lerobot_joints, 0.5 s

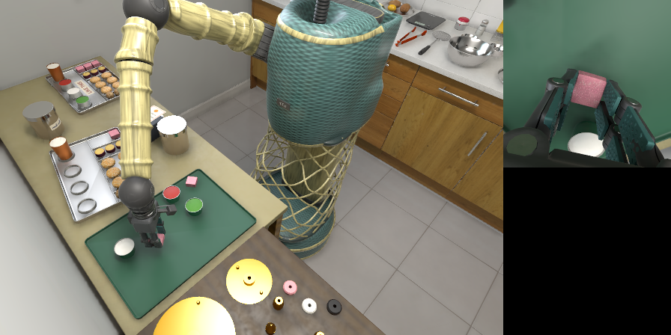R joints 121 4 31 87 139 46 -86, 811 -2 62, 0 -1 -100, 76 65 0, 35. Torso joints 608. Base. Camera 978 537 938, -50 -44 -74, -68 73 2
{"j1.pos": 121.1, "j2.pos": 4.1, "j3.pos": 30.7, "j4.pos": 87.2, "j5.pos": 138.9, "j6.pos": 46.2, "j7.pos": -85.8, "grip.pos": 31, "t1.pos": 608.4, "forward.pos": 0.0, "left.pos": 0.0, "turn_left.pos": 0.0}

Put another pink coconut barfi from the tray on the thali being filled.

{"j1.pos": 126.0, "j2.pos": 14.4, "j3.pos": 27.2, "j4.pos": 96.3, "j5.pos": 134.6, "j6.pos": 44.5, "j7.pos": -95.4, "grip.pos": 31, "t1.pos": 609.1, "forward.pos": 0.0, "left.pos": 0.0, "turn_left.pos": 0.0}
